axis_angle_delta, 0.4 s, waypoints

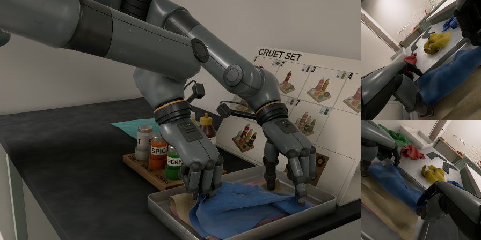R 581 17 60, -4 8 -100, 81 -58 -8, 0, tips 16 42 122, 24 54 123, 6 45 63, -14 43 56. L 725 124 43, 12 -10 -99, -68 71 -16, 56, tips 17 3 123, 28 -96 125, 6 -44 75, -13 -41 66. Base. Camera 749 -626 390, -29 91 -28, 95 31 1

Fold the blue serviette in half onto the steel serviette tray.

right position: 0.0 0.0 0.0; thumb: 0.3 1.5 -0.6; index: -0.1 -1.4 -0.6; middle: 0.0 0.0 0.0; ring: 0.0 0.0 0.0
left position: 0.0 0.0 -0.3; rotation: -0.29 -0.54 -0.79 0.6; gripper: 5.4; thumb: 0.0 -0.3 0.0; index: 0.0 0.2 0.0; middle: 0.0 0.0 0.0; ring: 0.0 0.0 -0.1
base: 0.0 0.0 -0.1
